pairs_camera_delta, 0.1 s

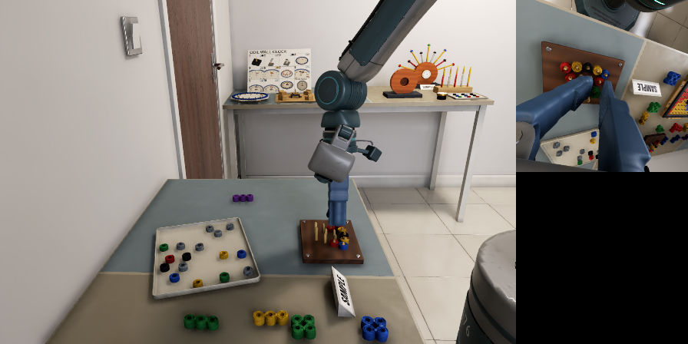R 157 93 727, 0 99 13, -12 12 -99, 17. Base. Camera 432, -3 -93 -38

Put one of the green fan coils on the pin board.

position x=+8 y=+5 z=+4 rotation rx=+0.4 ry=+1.6 rz=+0.0 grip=-4 | base forward=+0 left=+0 turn_left=+0.0
